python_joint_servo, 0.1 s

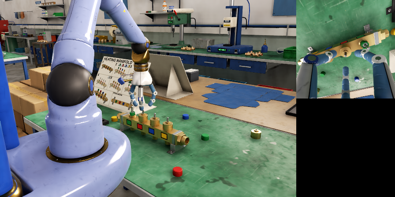R joints -41 36 -22 103 18 45 -30, 487 188 146, 0 0 -100, 78 63 0, 53, tips 0 -34 146, 30 17 146, -29 17 146. Torso joints 587. Base. Camera -257 -576 506, 68 67 -30, 69 -72 -3
arm.servo_j([-0.713, 0.621, -0.390, 1.799, 0.321, 0.779, -0.520])
arm.gripper.move(0.053)
arm.move_thumb(0.000, -0.034, 0.146)
arm.move_index(0.030, 0.017, 0.146)
arm.move_middle(-0.029, 0.017, 0.146)
torso.move(0.587)
base.move(0.000, 0.000, 0.000)

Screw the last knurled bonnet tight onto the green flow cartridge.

arm.servo_j([-0.647, 0.596, -0.303, 1.792, 0.242, 0.790, -0.797])
arm.move_middle(-0.029, 0.018, 0.146)
